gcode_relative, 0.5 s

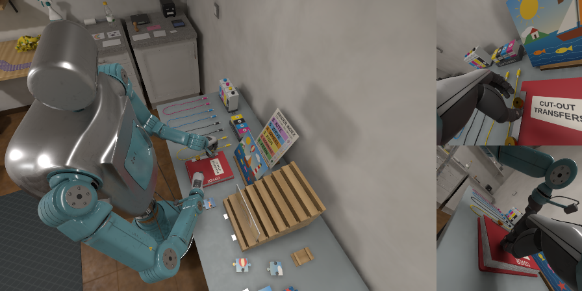R 322 55 36, 12 50 -86, 19 84 51, 0, tips 15 48 122, 24 52 126, 7 52 126. L 391 202 68, 1 0 -100, -53 -85 0, 36, tips 15 -21 124, 24 -72 126, 7 -72 125. Base. Camera 362 -462 1020, 6 59 -80, 100 -8 1

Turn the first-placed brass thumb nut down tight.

T2 G91 G1 X1.3 Y-1.2 Z-16.0 A-0.5 B0.1 C-11.4 S18.2
T2 M100 (thumb) 0.1 -3.3 0.1
T2 M100 (index) 0.3 3.1 -0.7
T2 M100 (middle) 0.0 2.8 -0.8
